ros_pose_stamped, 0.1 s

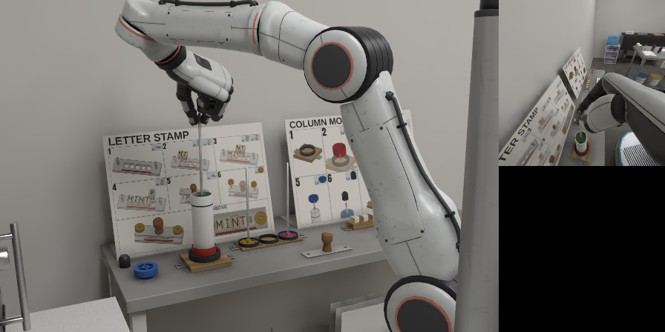R 690 -115 347, 51 -26 -82, -45 -89 0, 0, tips 21 56 177, 23 78 178, 9 63 91, -15 60 81, -31 59 74. Camera -251 672 515, 69 -69 -23, -71 -70 -2
pose: {position: {x: 0.6898, y: -0.1153, z: 0.3467}, orientation: {x: 0.929, y: -0.220, z: 0.290, w: 0.069}}
gripper: {position: 0.0000}
thumb: {thumb_x: 0.0211, thumb_y: 0.0559, thumb_z: 0.1766}
index: {index_x: 0.0229, index_y: 0.0782, index_z: 0.1784}
middle: {middle_x: 0.0094, middle_y: 0.0634, middle_z: 0.0912}
ring: {ring_x: -0.0146, ring_y: 0.0596, ring_z: 0.0814}
little: {little_x: -0.0308, little_y: 0.0588, little_z: 0.0740}

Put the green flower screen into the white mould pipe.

pose: {position: {x: 0.6895, y: -0.1151, z: 0.3240}, orientation: {x: 0.926, y: -0.228, z: 0.293, w: 0.074}}
gripper: {position: 0.0003}
thumb: {thumb_x: 0.0218, thumb_y: 0.0625, thumb_z: 0.1747}
index: {index_x: 0.0239, index_y: 0.0715, index_z: 0.1763}
middle: {middle_x: 0.0094, middle_y: 0.0633, middle_z: 0.0909}
ring: {ring_x: -0.0147, ring_y: 0.0592, ring_z: 0.0815}
little: {little_x: -0.0300, little_y: 0.0583, little_z: 0.0742}
